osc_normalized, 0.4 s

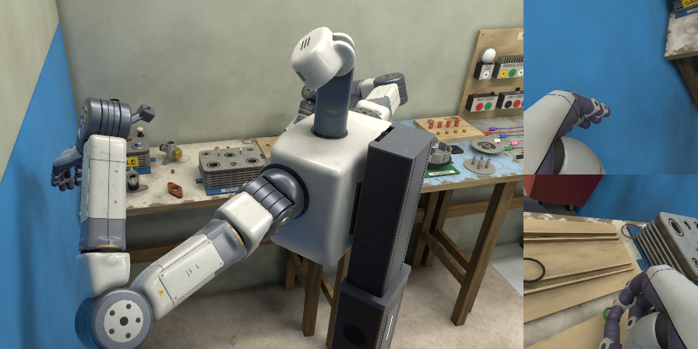R 406 -509 32, 0 1 -100, 0 100 1, 0, tips 18 43 105, 19 55 107, 6 44 65, -10 42 58, -22 41 53. L 366 389 339, 0 0 -100, -100 4 0, 96, tips 15 12 123, 21 -106 124, 4 -106 125, -13 -107 122, -28 -104 102. Base. Camera -361 863 879, 48 -71 -52, -82 -58 3

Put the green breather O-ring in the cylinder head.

[0.098, 0.151, 0.165, 0.000, 0.001, 0.061, 1.00, -0.001, -0.006, 0.007, 0.000, 0.000, 0.000, 0.000, 0.000, 0.000, 0.000, 0.000, 0.000, 0.000, 0.000, 0.000, 0.000, 0.000, 0.000, 0.000, 0.000, 0.000, -1.00, 0.000, 0.000, 0.000, 0.000, 0.000, 0.000, 0.000, 0.000, 0.000, 0.000, 0.000, 0.000, 0.000, 0.000, 0.000, 0.000, 0.000, 0.000]
